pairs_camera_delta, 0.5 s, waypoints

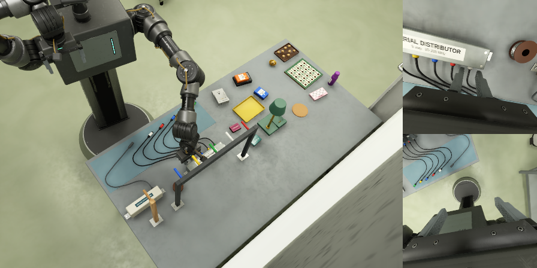R -491 -255 1184, -7 47 88, -87 39 -28, 110. L -65 125 1556, -7 47 88, -77 53 -35, 27. Camera 1477, 7 -47 -88

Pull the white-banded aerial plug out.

R: position x=+0 y=+0 z=+0 | L: position x=-1 y=+10 z=+18 rotation rx=-0.1 ry=+0.1 rz=-0.1
